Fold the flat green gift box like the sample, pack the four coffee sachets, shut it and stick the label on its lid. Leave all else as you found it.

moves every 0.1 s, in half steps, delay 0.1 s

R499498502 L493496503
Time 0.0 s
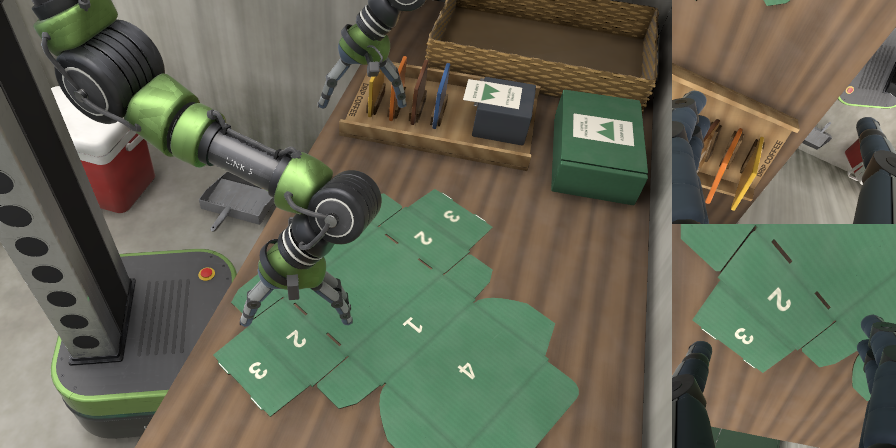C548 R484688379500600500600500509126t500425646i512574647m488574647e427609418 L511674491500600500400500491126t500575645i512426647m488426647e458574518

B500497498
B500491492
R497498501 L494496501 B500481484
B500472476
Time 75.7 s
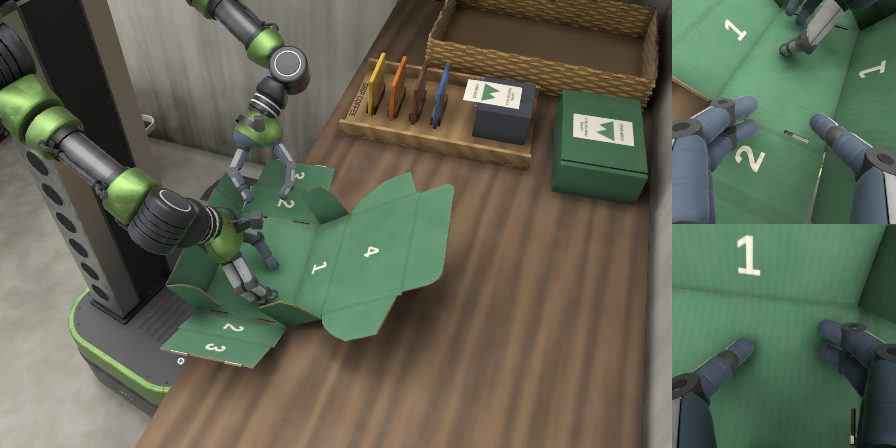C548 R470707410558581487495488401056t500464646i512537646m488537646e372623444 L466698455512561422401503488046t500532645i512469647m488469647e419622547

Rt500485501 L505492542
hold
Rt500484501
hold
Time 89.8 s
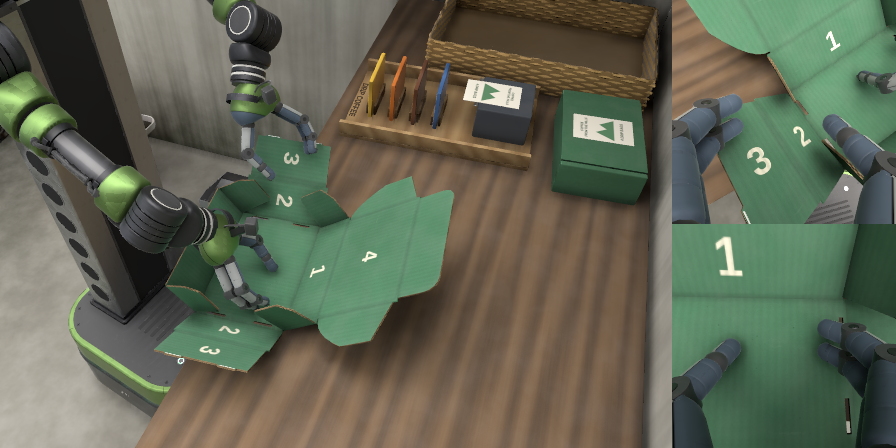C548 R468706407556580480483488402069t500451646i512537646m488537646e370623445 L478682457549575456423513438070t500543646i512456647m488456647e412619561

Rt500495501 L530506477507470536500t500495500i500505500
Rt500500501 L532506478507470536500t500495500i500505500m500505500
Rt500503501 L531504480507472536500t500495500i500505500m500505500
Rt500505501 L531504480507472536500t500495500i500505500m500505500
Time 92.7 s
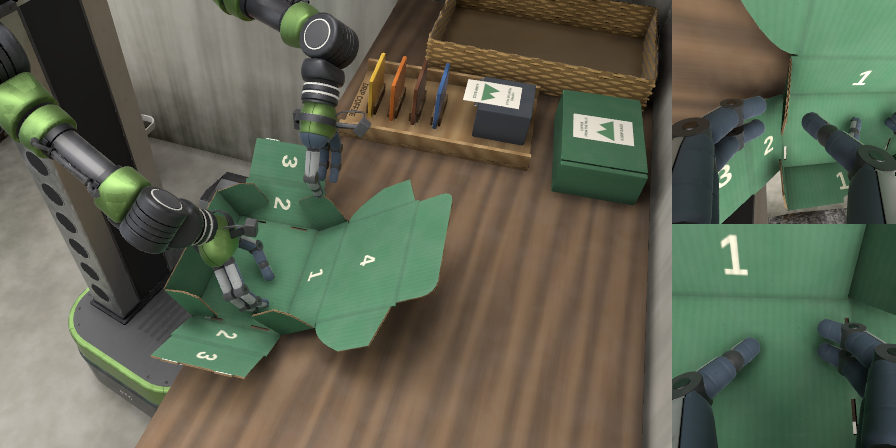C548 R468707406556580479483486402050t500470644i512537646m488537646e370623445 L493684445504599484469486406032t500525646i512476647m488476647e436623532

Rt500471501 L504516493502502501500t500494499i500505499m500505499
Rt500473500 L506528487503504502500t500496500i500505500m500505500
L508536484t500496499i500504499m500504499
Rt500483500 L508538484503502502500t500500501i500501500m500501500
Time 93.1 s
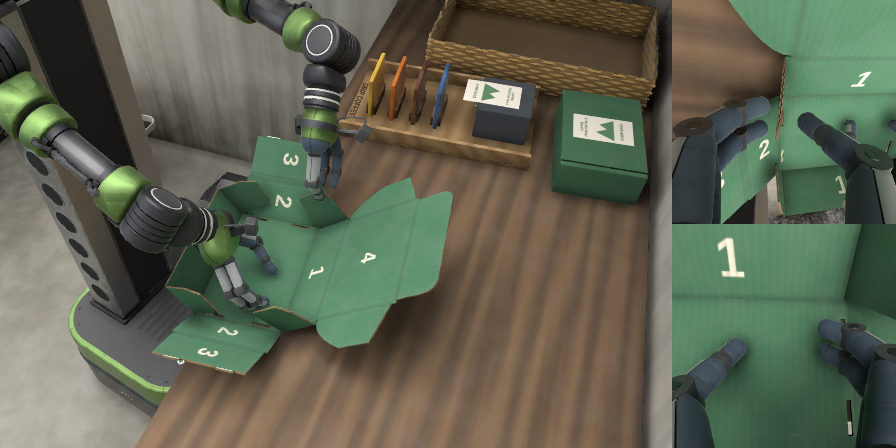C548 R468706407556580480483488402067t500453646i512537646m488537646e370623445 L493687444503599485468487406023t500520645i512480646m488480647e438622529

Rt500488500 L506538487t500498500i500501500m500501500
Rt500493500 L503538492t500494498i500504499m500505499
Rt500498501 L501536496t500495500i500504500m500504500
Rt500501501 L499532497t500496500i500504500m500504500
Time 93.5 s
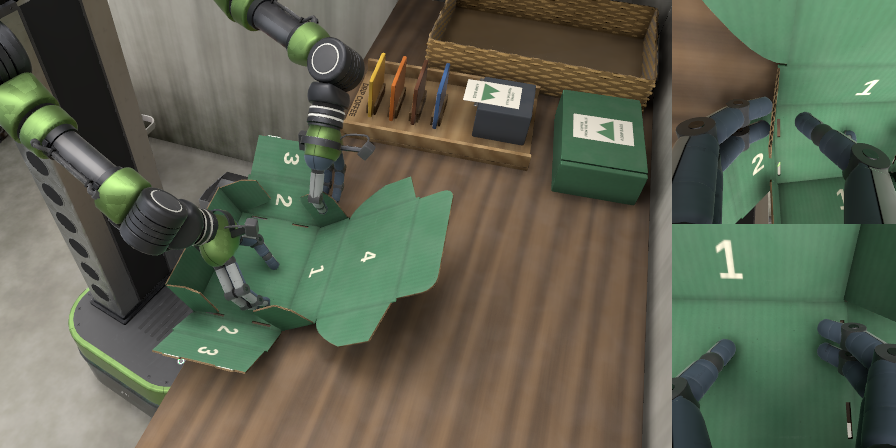C548 R468707407556580481483489402073t500447645i512537646m488537646e370623445 L494693442502599486467488406018t500517644i512482646m488482646e440622527

Rt500504501 Lt500498501i500503501m500503501
Rt500507501 Lt500496500i500504500m500504500
Rt500509501 Lt500496500i500505500m500505500
Rt500511501 Lt500496500i500505500m500505500
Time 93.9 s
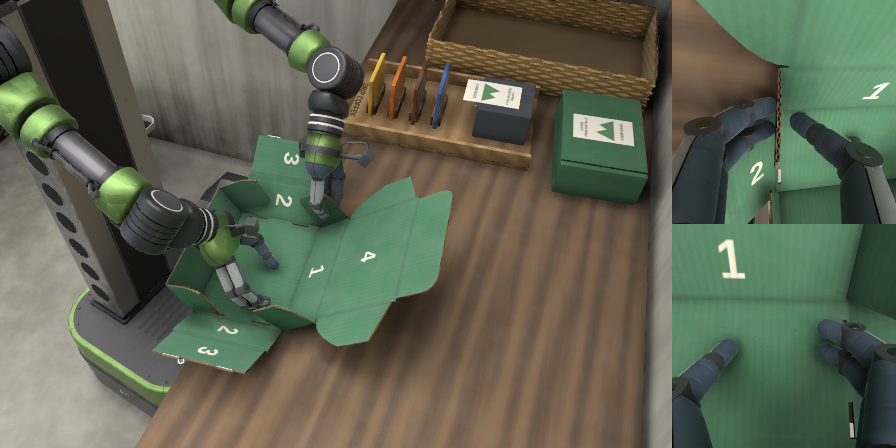C548 R468707407556581481483490402070t500450645i512537646m488537646e370623445 L494696442502599486467488406010t500513645i512486647m488486647e441622526

Rt500512501 Lt500496500i500505500m500505500
Rt500514501 Lt500496500i500502500m500505500
Rt500515501 Lt500496500i500499500m500505500
Rt500517501 Lt500499500i500501500m500503500
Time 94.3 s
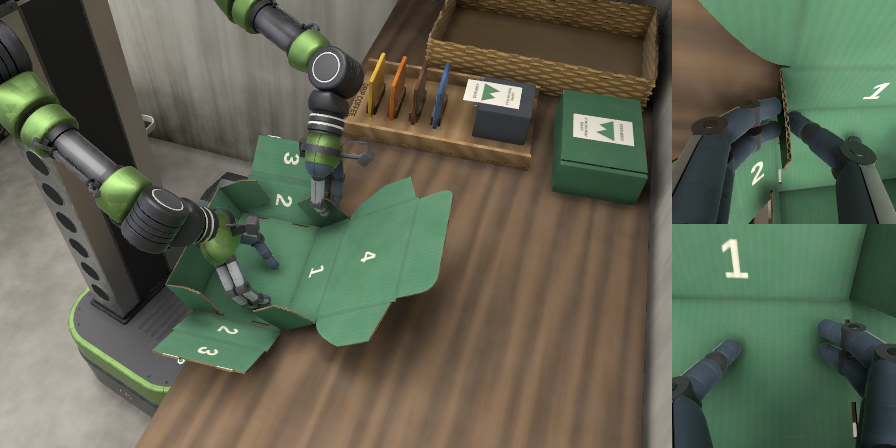C548 R468707408556581482483490402067t500453646i512537646m488537646e370623445 L494696442502599486467487406001t500509645i512489647m488492647e441622526

Rt500518500 L499502497t500494497i500507497m500505497
Rt500519500 Lt500488494i500512496m500510495
Rt500516499 Lt500484491i500513494m500512493
Rt500511500 L497500498501500496500
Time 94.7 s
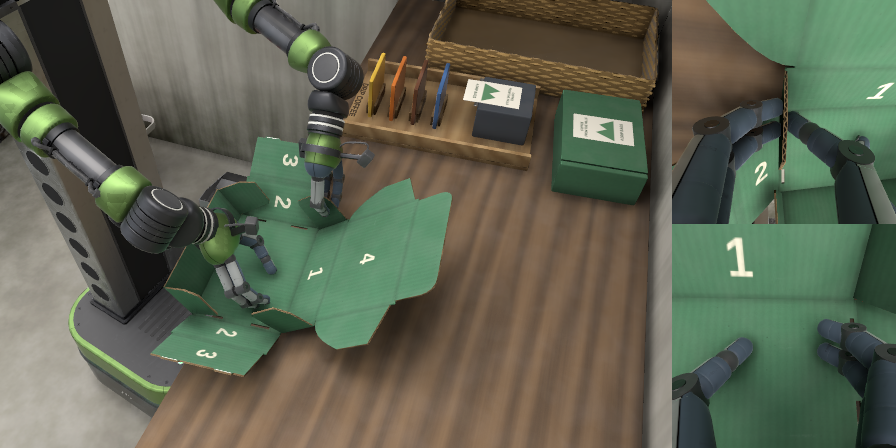C548 R468707408556581481483489402055t500465645i512537646m488537646e370623445 L494696442502599486467487406000t500508645i512492646m488492646e441622526

Rt500506500 L486498500502500487500i500511495m500513494
Rt500501501 L474496502501498477500t500486493m500514494
Rt500496502 L466498504501496469500
Rt500492502 L461500505501494467500
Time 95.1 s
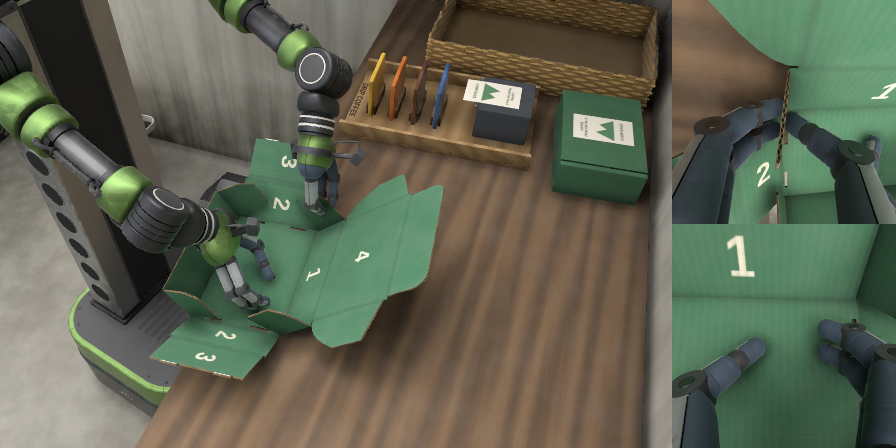C548 R468707407556581480483487402045t500475644i512537646m488537646e370623445 L492696442511599487467491406000t500507644i512492646m488492646e438622528

Rt500489503 L461504505499494466500
Rt500487503 L461508505498494467500
Rt500485503 L461512505498494467500
R494516501t500483503 L462518506497492469500
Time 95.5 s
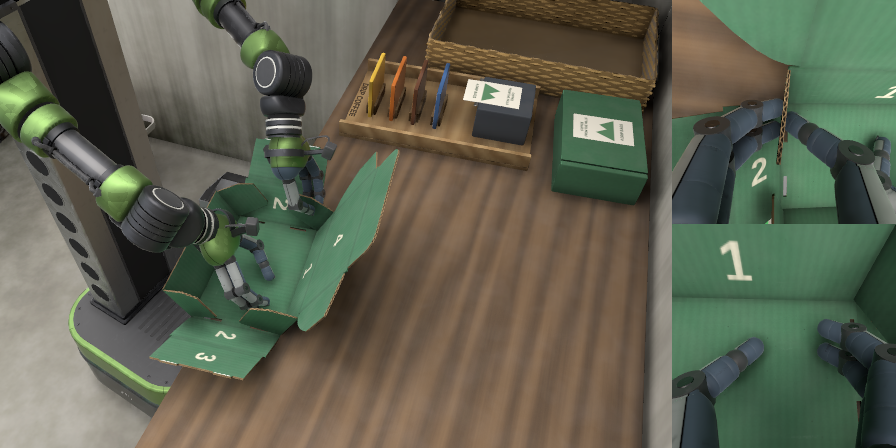C548 R468707407556580479483487402047t500473644i512537646m488537646e370623445 L486697443533593487470498405000t500507644i512492646m488492647e429623538

R495504504t500481502 L462522506497492469500
R487486501496496502500t500478502i500502500m500502500 L468522505495492472500
R465454495493486496500t500475501i500503500m500503500 L478518504
R439426480489478488500t500482500 L488512504m500515492
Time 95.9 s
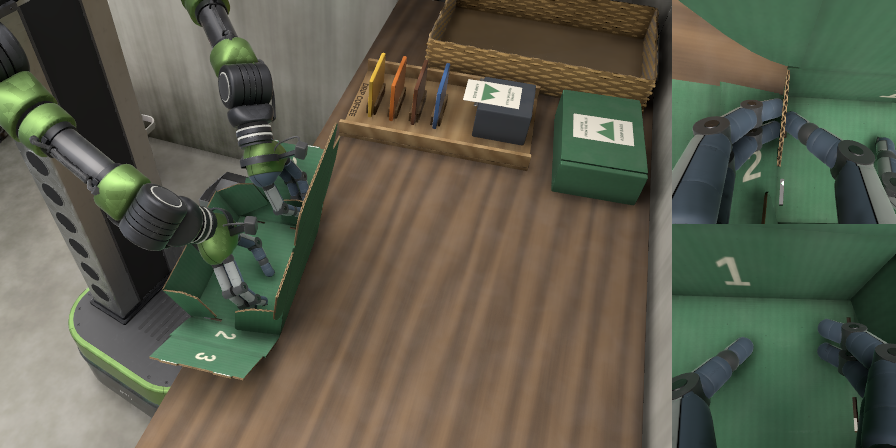C548 R467706407555581479484486402062t500458646i512538646m488538646e369623446 L481699443548587487474500404000t500506644i512492645m488492647e427623543

R417416458487472484500t500496499i500505500m500505500
R404424445488470482500t500502499i500507500m500507500
R396440437491472484500t500505499
R387456435493474486500t500501500i500507500m500507500
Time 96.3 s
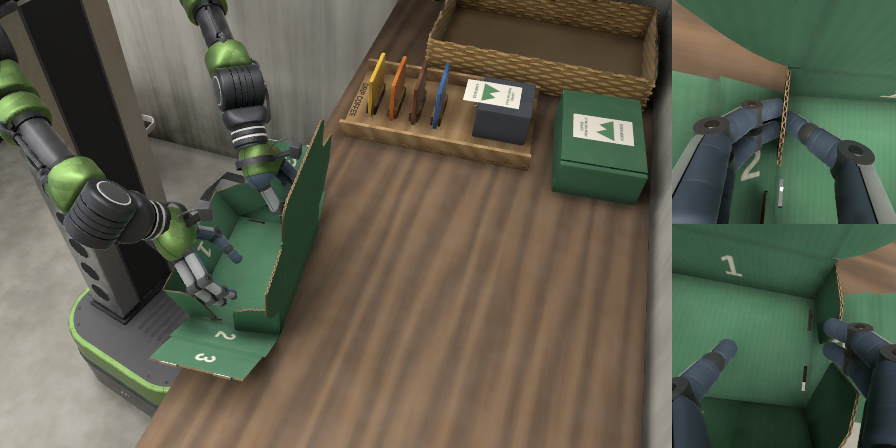C548 R453693400565574484498480402077t500450645i512543646m488543646e363623453 L481699444550585486474500403000t500507644i512492645m488492647e427623544

R379472440493476486500t500499500
R378488442491478484500t500496500i500506500m500506500
R382512439491478484500t500495500i500505500m500505500
R397540435491476484500i500505500m500505500
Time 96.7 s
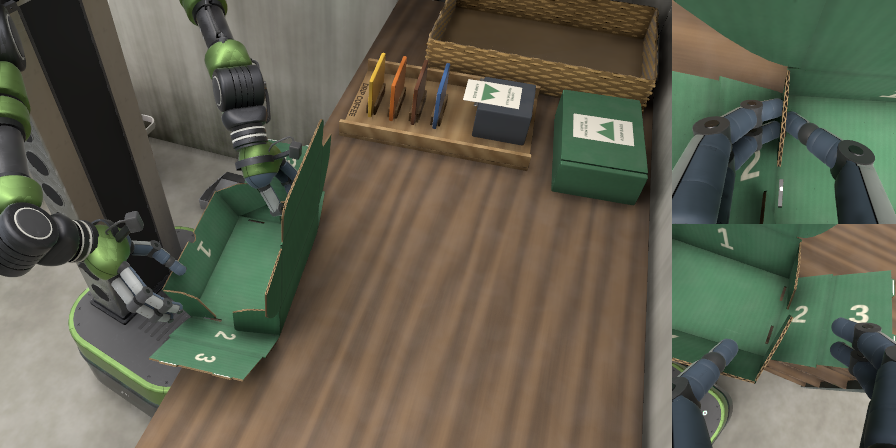C548 R431689389575566492511475404086t500448645i512551646m488551646e367623455 L481699444550586486474500403000t500507644i512492645m488492647e427623544

R430572429494472484500t500494500i500506500m500506500
R470588427495466482500 Lt500487494i500510497m500516492
R522580435498458482500i500504500
R552556451498456484500i500502500m500502500
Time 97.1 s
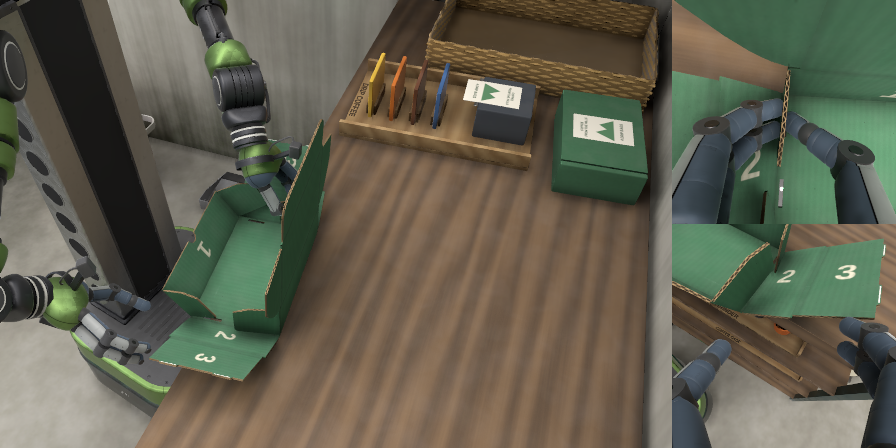C548 R424701377582557505526470408096t500443645i512556646m488556646e372622433 L481699443550585486474500403000t500507644i512492646m488492647e427623544

R550528473500466490500
hold
R508502503
hold
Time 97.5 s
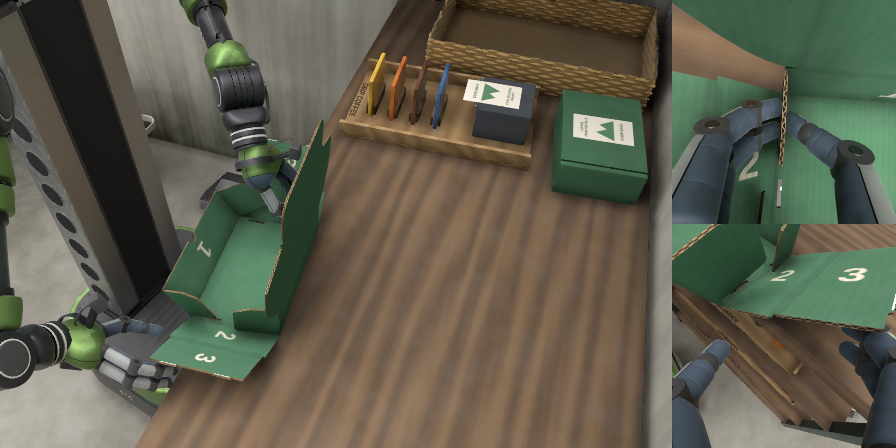C548 R431705374583553517538469413097t500442645i512557647m488557647e376619417 L481699443550586487474500403000t500506644i512492646m488492647e427623544

hold
hold
R504484515490502508500t500498500i500501500m500501500 Lt500484492i500513494m500519490
R509464533479504513500 Lt500479488i500517492m500523487
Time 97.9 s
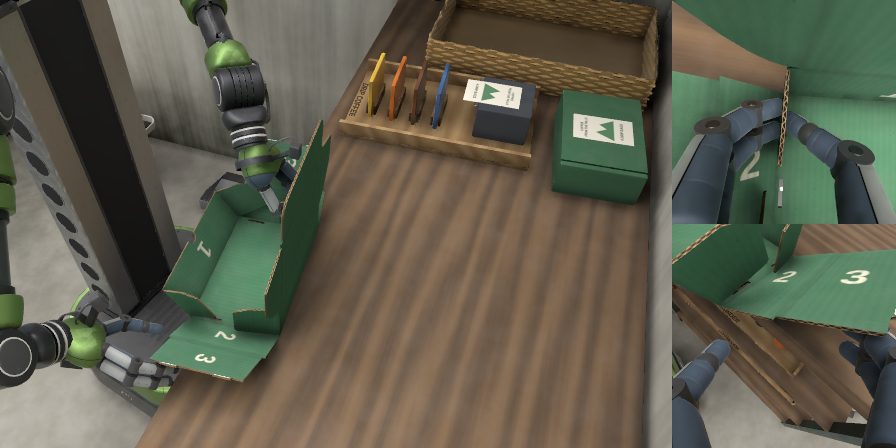C548 R431705374582554516538468413098t500442645i512557647m488557647e376619419 L481699443550586486474500403000t500506644i512492646m488492647e427623544

R513448552470504516500t500498500i500502500m500502500 Li500518491
R515438561464504514500
R517438560462502513500i500501500m500501500 Lt500479488m500523487
R517450550467502509500
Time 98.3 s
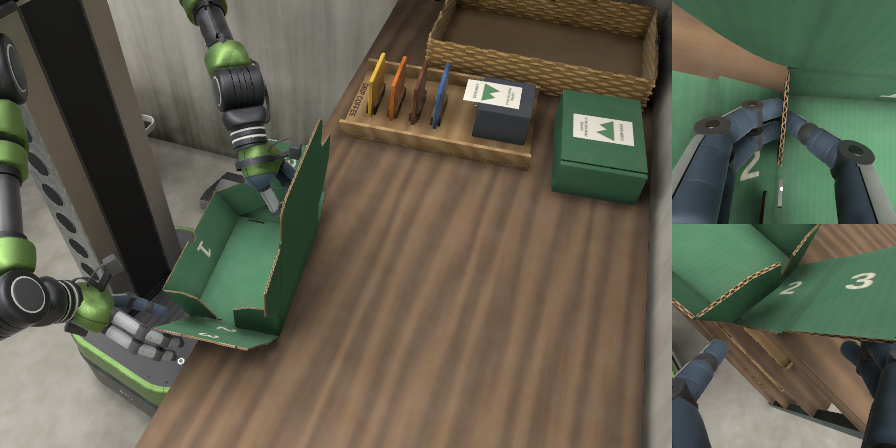C548 R433697381577563505540458419101t500440645i512559647m488559647e373623437 L481699443550586486474500403000t500506644i512492646m488492646e427623544

R518464538472498503500t500502500i500498500m500499500 Lm500523486
R514476529475492495500t500509501i500493501m500493501
R513484523476484489500t500517501i500487501m500487501
R512490518477478484500t500526500i500480501m500480501
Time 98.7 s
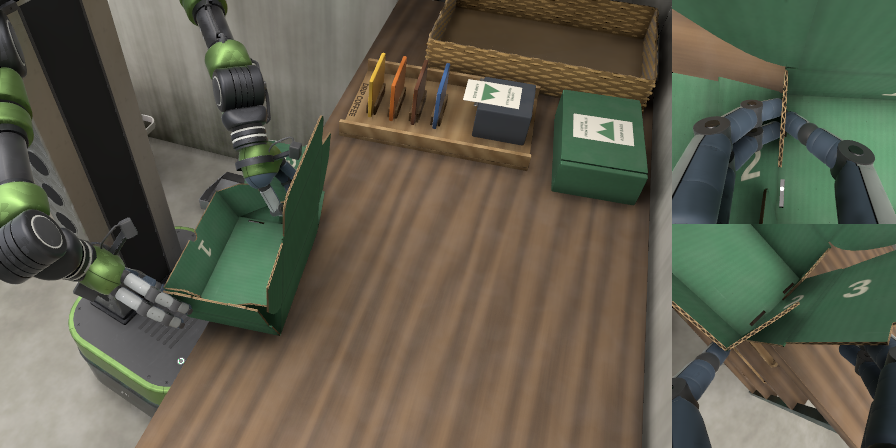C548 R436691388577564496542445428094t500445646i512555647m488555647e367623452 L481699444550586486474500403000t500506644i512492646m488493646e427623544

R513492516477474480500t500527498i500479500m500480500
R512494515479470481500t500516499i500487500m500489500
R510498517478468485500t500511497i500485497m500486497 L496506502500500500500
R509500516478466490500t500498499i500495498m500497498 L493508503
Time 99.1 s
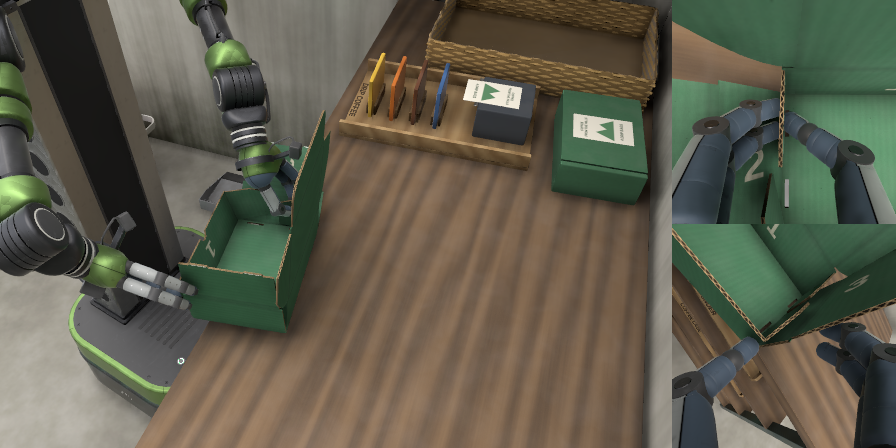C548 R438690391584555502547431445048t500470645i512536647m488535647e366622455 L481699444550585486474500403000t500506643i512491646m488493646e427623544

R510500517477464494500t500493500i500501499m500502499 L493510503499500497500
R510500517476460496500t500482502i500513501m500515501 L493512503499500497500
R509500518475460498500t500491501i500506501m500506501 L492514504501500496500
R508502517475458498500t500491500i500509500m500508500 L491516503499500497500
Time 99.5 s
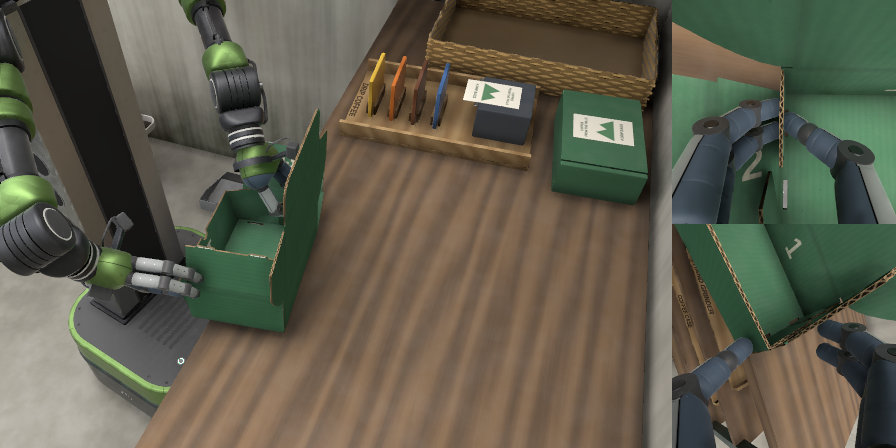C548 R440690393584553513554423466066t500458646i512542647m488541647e366623454 L480700444553584486474500403000t500506643i512491646m488493646e427623544

R508504517474460499500t500498500i500503500m500502500 L491516503499502497500
R509504518474462502500i500503500 Lt500480489i500521491
R509506518473464504500t500503500i500497500m500497500
R509506518472468510500t500508499i500492500m500494499
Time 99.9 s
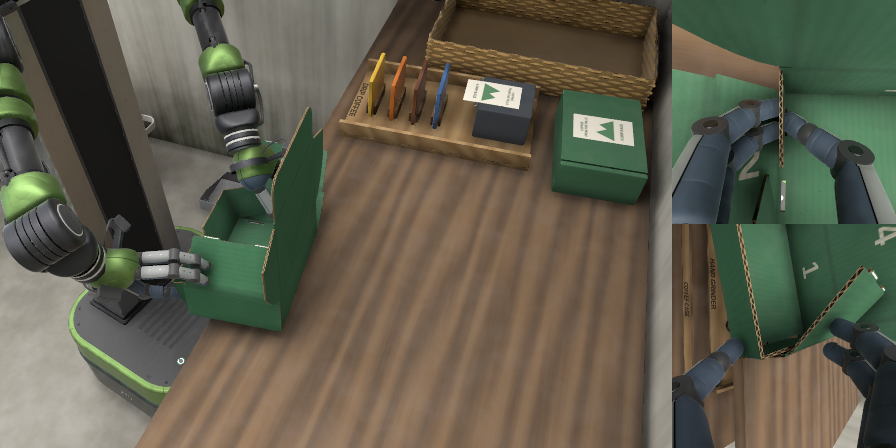C548 R441690396580555522559420488073t500455646i512547646m488542647e366623454 L479700444555582485474499404000t500506643i512491646m488493646e427623545

R509508518471470514500
R509510518468474522500m500497500
R509512518468476526500t500506500i500492500m500497500
R509514516468478529500t500506500i500493500m500497500
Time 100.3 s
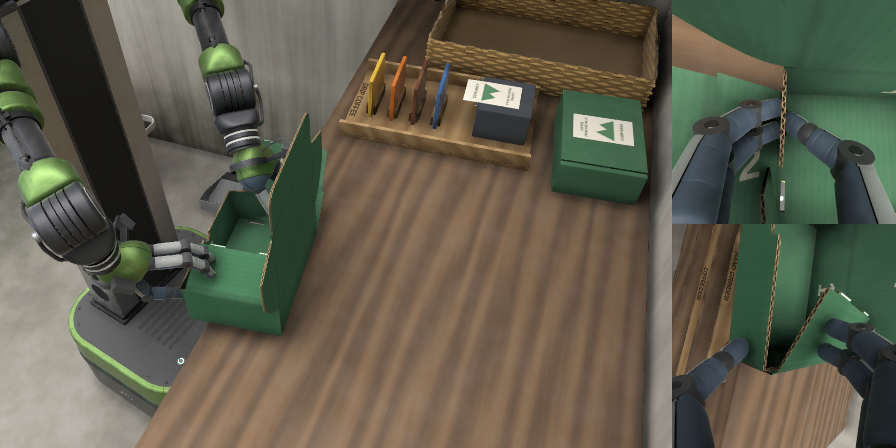C548 R442692399569568524567427514062t500460645i512542646m488537646e363622454 L479700443555582484473500404000t500506643i512492646m488493646e427623545

R508514513469478532500m500496500 Li500519492m500524486
R506516509472478534500t500506500i500494500
R506516506475480536500t500505500i500494500m500496500
R508518503479482539500t500505500i500495500
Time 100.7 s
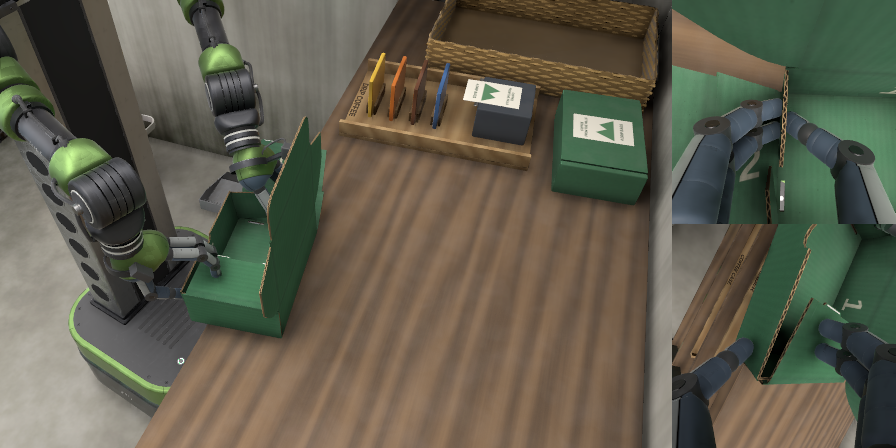C548 R443695400554582520575442532054t500465645i512537646m488535646e363623452 L479700443555582484473500404000t500506644i512492646m488493646e427623545

R508516503480482537500t500503500
R507514500480482533500t500499500i500499500m500499500
R503512495480480525500t500493500i500505500m500504500
R501508491479480520500t500491500i500507500m500507500
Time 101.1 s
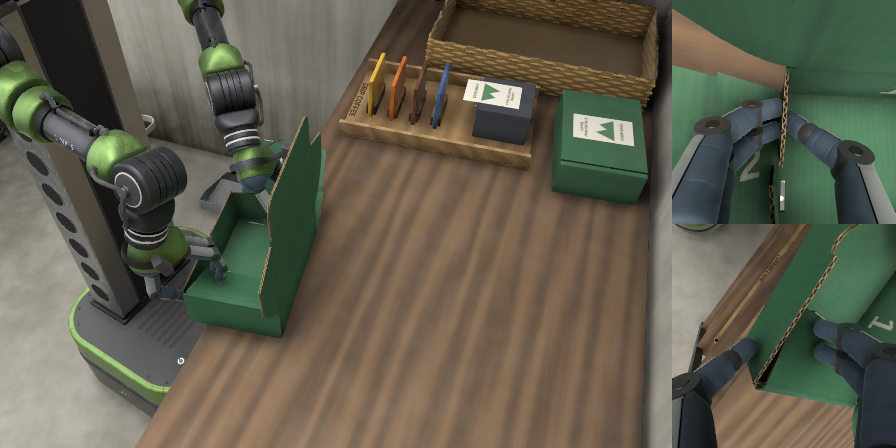C548 R443697400533593514580464548052t500466645i512534646m488535646e368623447 L479700443555582484473499404000t500506644i512492646m488493646e427623545

R499506487480478515500m500506501
R497504486482478509500t500493500i500505500m500506501
R497504486484476506500t500497500
R501506488486476503500
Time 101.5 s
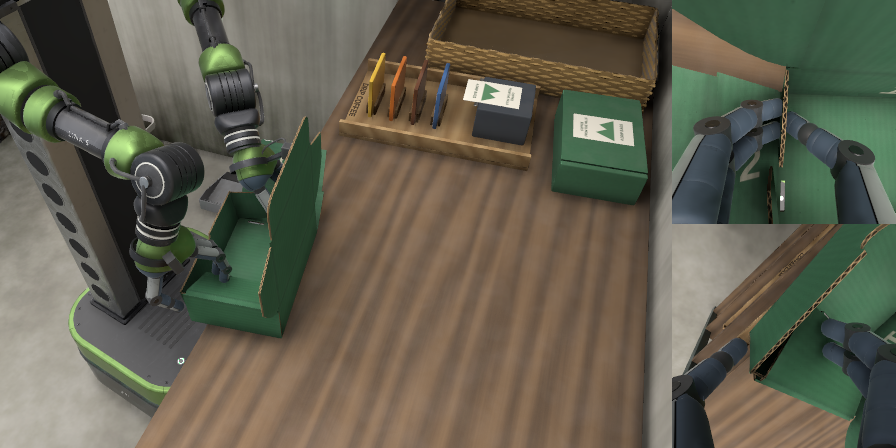C548 R443698398526596509576474560067t500457645i512541646m488543646e369623446 L479700443555582484473499404000t500506644i512492646m488493646e427623545

R504506491487476501500t500503500i500498500m500498500
R506508492489476502500t500507500i500495500m500494500
R507508493490476500500
R509508494490476500500i500496500
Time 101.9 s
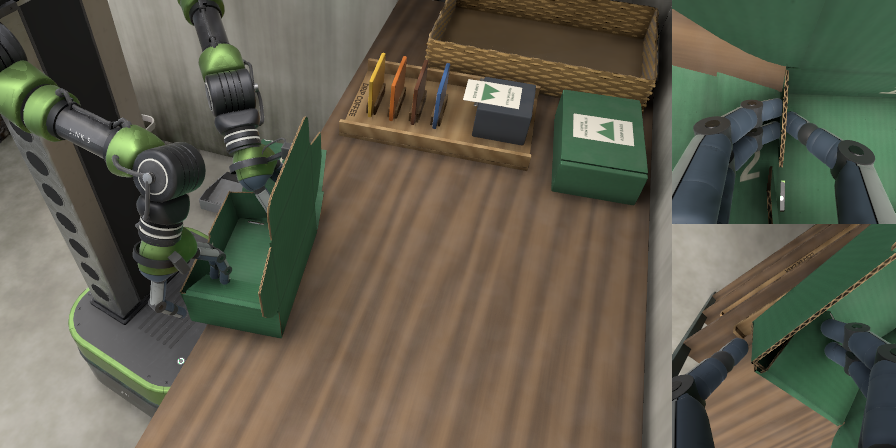C548 R444699396524597506565480574061t500462645i512538646m488542646e368623446 L479700443555582484473499404000t500506644i512492646m488493646e427623545

R511510495493474500500t500505500i500495500m500493500
R514510497493474500500t500505500i500495500m500493500
R517510497492472502500i500495500m500494500
R516510494488470504500t500504500i500495500m500494500 L498510506502498504500
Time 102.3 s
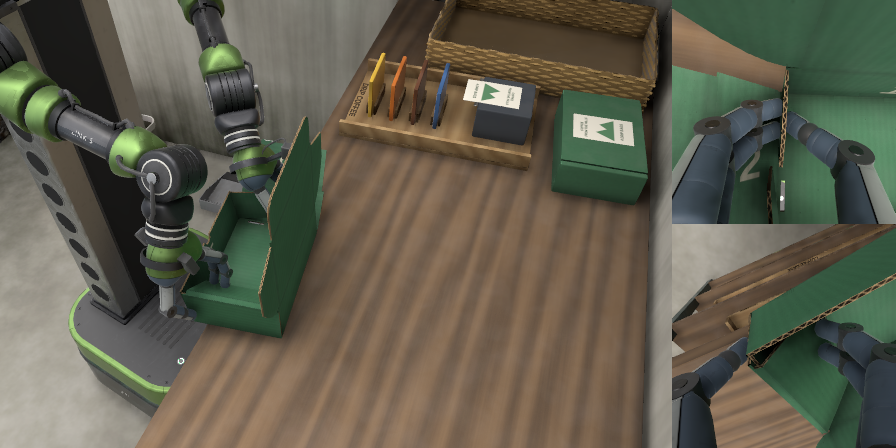C548 R446701396523597505552483584051t500467645i512534646m488536646e368623446 L479700443555582484473499404000t500506644i512492646m488493646e427623545

R516510491484466506500t500504499i500495499m500494500 L501508506503498507500
R514510490481464507500t500504499i500495499 L501506506
R514510490481466507500t500504500i500495500m500495500 L502504504503500509500
R511508491484472506500t500504500m500496500 L504502505
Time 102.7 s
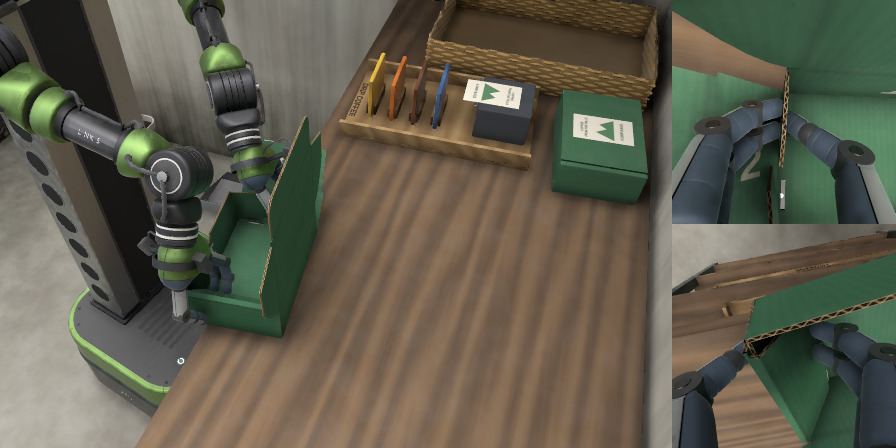C548 R448702394519598501537492593043t500471644i512530646m488532646e369623446 L479700443553583485474500403000t500506644i512493646m488493646e427623545

R510506492487478505500i500496500m500496500 L505502503503500507500
R506504494491486503500t500503500i500495500m500496500 Lt500480490i500518492m500525485
R503502495494492501500t500503500i500495500
Rt500503500i500495500m500497500
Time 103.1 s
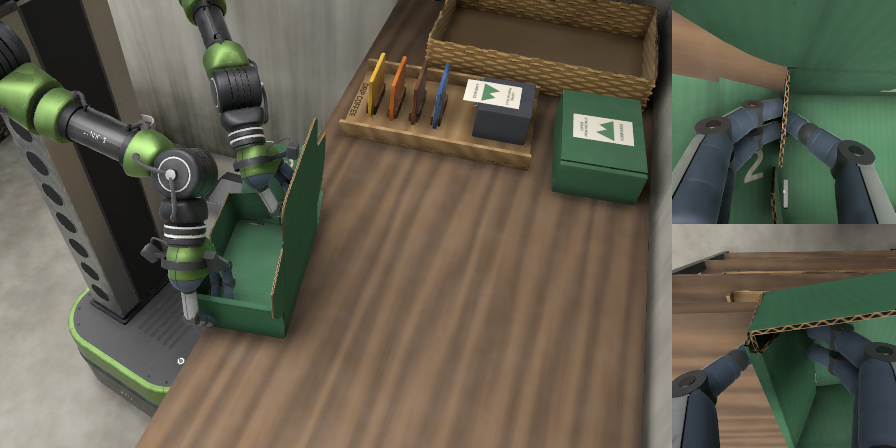C548 R450703393516599496525500597035t500475645i512527646m488527646e369623445 L480699444551585486474500404000t500507644i512493646m488493646e427623544

Rt500503500i500495500m500497500
Rt500503499i500495499m500496499
Rt500503499i500494499
Rt500504499m500496499
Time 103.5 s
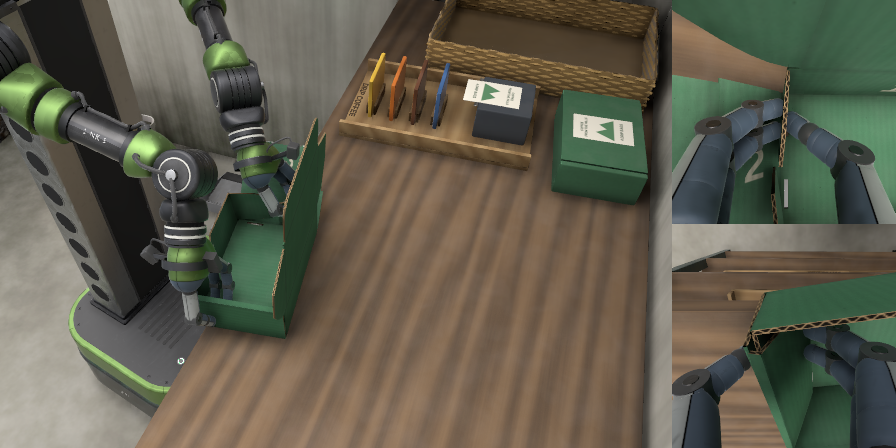C548 R450703392516599496524500597029t500478644i512524646m488524646e370623445 L480699444551585486474500404000t500507644i512493646m488493646e427623544

R498500499i500494499
Rt500505499i500494499m500496500
Rt500506499i500493499m500496500
R499498497501498498500t500506498i500493498m500495499
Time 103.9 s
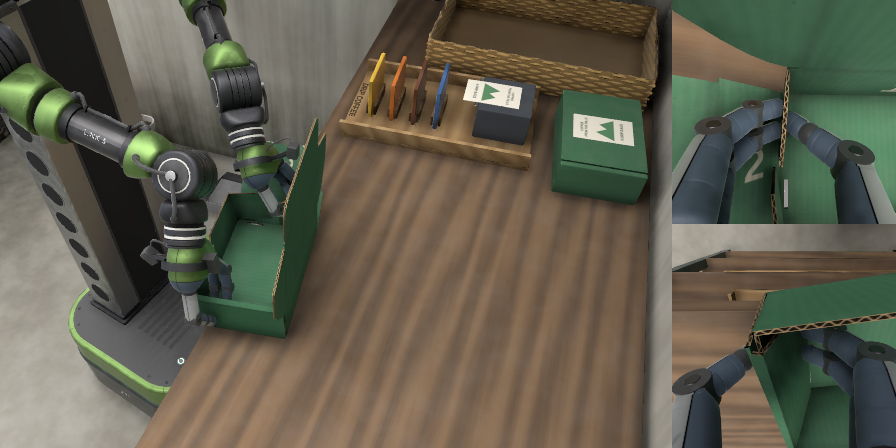C548 R450703392516599496524500597025t500480644i512522646m488522646e370623445 L480699444551585486474500404000t500507644i512493646m488493646e427623544

R499498497503498499500t500507498i500492498m500495499
R498498499t500508498i500492498m500494499
Rt500508498
Rt500509497i500493498m500494498
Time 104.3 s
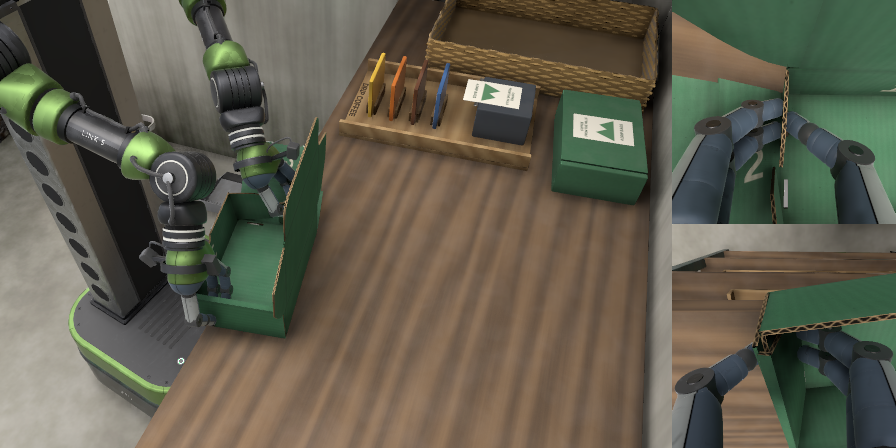C548 R450703392516599497524499597018t500483643i512517645m488518645e370623445 L480699443551585486474500404000t500507644i512493646m488493646e427623544

Rt500510497i500493498m500494498
Rt500511497i500492498m500494498
Rt500511497m500494499
R501498503504500498500t500511496i500493498m500494499
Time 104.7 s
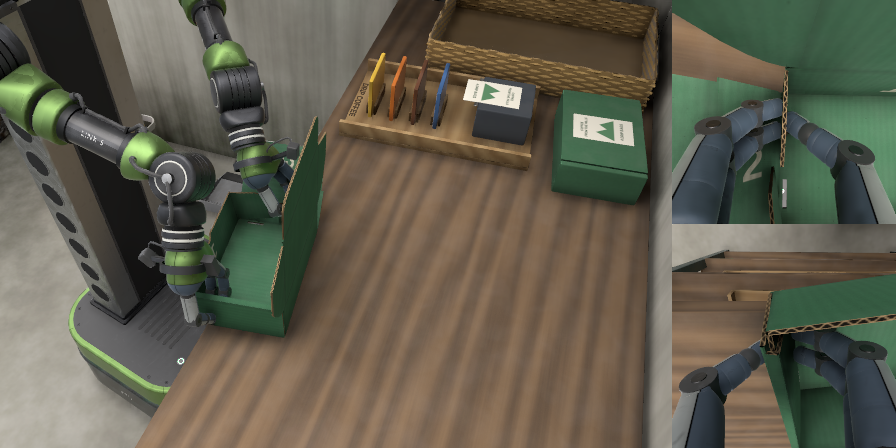C548 R449703391516599497524499597010t500486643i512513645m488514644e370623445 L480699443551585486474500404000t500507644i512492646m488493646e427623544

R500498500512498496500t500512495i500492497m500493498
R501496498522496493500t500513495i500491497m500492498 L498506503501500503500
R501496496529494493500t500514495i500491497m500492497
R502496494532494492500t500514495i500490497m500491497
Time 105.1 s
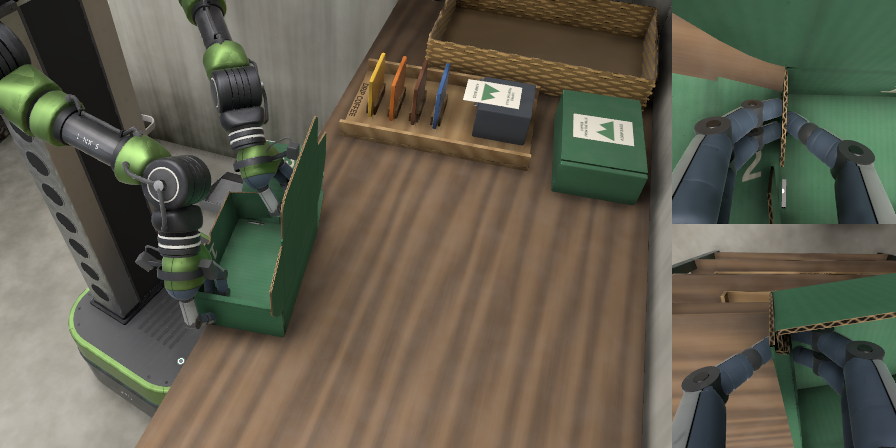C548 R449703391519598507522489597007t500488643i512512645m488513645e370623445 L480700444551585486474500403000t500507644i512492646m488493646e427623544

R500496493532494492500t500514494i500489496m500490496
R500496493530494491500t500514494i500488495m500488495
R499496497522496493500t500514494i500486495m500487495
Rt500514494i500486494m500486494
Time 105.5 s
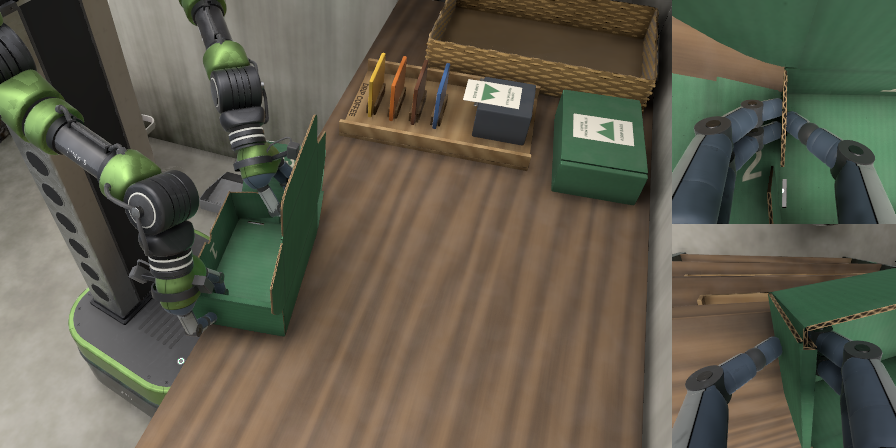C548 R449703390522595523518473594004t500491642i512512645m488513645e372623444 L480700444551585486474500403000t500507644i512492646m488493646e427623544

R499498502i500484493m500484493
Rt500515493
hold
Rt500516492i500483492m500483492
hold
R499500502497500501500t500517491i500482491m500482491
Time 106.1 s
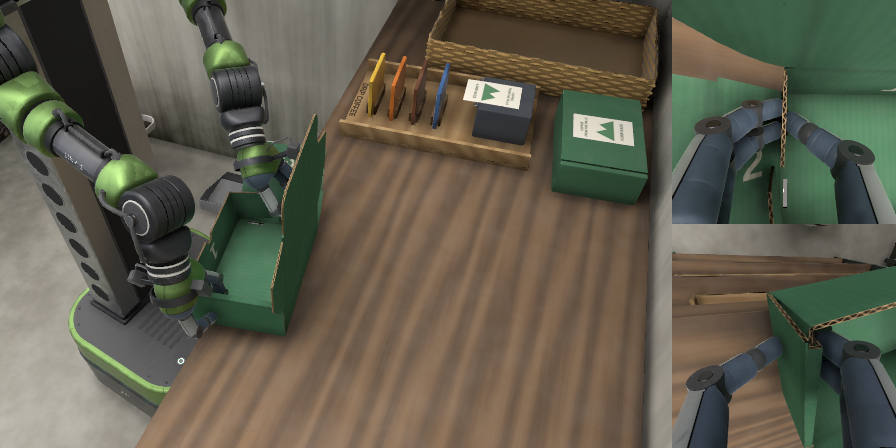C548 R449702390523594526518470594003t500491642i512511646m488513645e373623443 L480700444551585486474500403000t500507644i512492646m488493646e427623544

R499506502492502502500
R499514504486502503500
R499518504483504503500
R499518504483504503500
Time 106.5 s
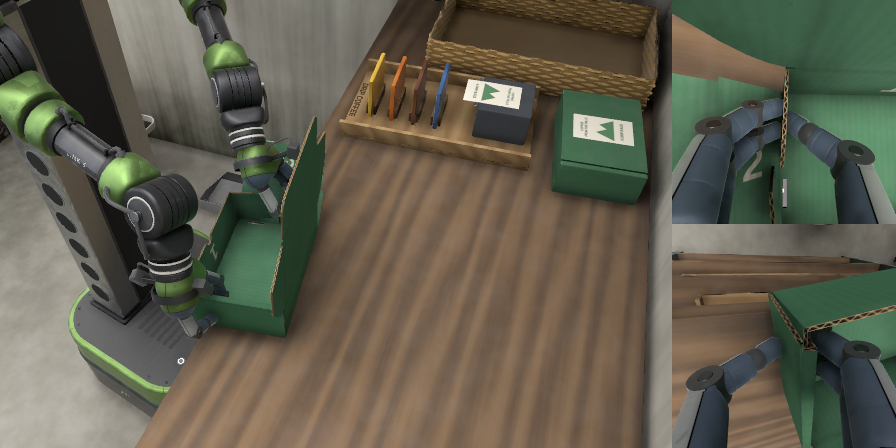C548 R449704390522595521519475595003t500492642i512511645m488512645e373623443 L480700444551585486474500403000t500507644i512493646m488493646e427623544

R499516504488502504500
R499514504t500516493m500482492
R501506503496500502500
R501498503t500518491m500483493
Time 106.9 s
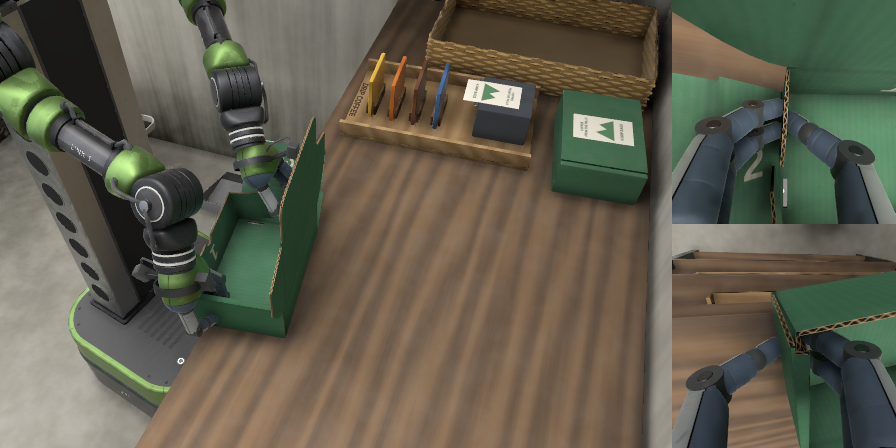C548 R449704390521597514520482596003t500492642i512511645m488512645e372623444 L480700444551585486474500404000t500507644i512493646m488493646e427623544

R501498503497502501500
hold
hold
hold
